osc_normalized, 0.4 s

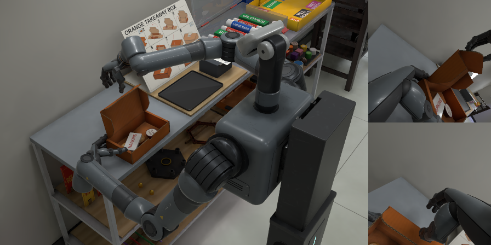R 689 -22 1035, 0 0 -100, 100 3 0, 49, tips 17 15 124, 27 80 124, 6 80 125, -16 80 121. L 613 78 858, -22 -97 -10, -97 20 17, 96, tips 17 11 121, 29 -105 124, 6 -106 125, -18 -106 121. Base. Camera -379 865 2002, 49 -59 -65, -78 -62 -2

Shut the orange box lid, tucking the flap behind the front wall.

[-0.218, -0.014, -0.112, 0.000, 0.000, 0.000, 0.00, 0.000, -0.005, 0.000, -0.002, -0.013, 0.000, 0.000, -0.007, 0.000, 0.001, -0.006, 0.000, 0.000, 0.000, 0.000, 0.000, 0.000, 0.000, -0.78, 0.000, 0.000, 0.000, 0.000, 0.000, 0.000, 0.000, 0.000, 0.000, 0.000, 0.000, 0.000, 0.000, 0.000, 0.001]
